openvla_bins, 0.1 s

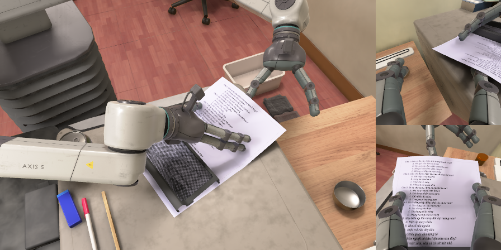R 67 -4 646, 69 0 72, 60 56 -57, 126, tips 0 -75 145, 12 74 147, -12 74 147. L 206 -42 658, -12 99 -8, -96 -9 26, 126, tips 0 75 145, 12 -74 147, -12 -74 147. Camera 571, -7 -61 -79

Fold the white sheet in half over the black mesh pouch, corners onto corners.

127 130 130 128 127 129 255 128 128 128 128 128 128 128 128 128 129 128 128 128 128 128 255 128 128 128 128 128 128 128 128 128
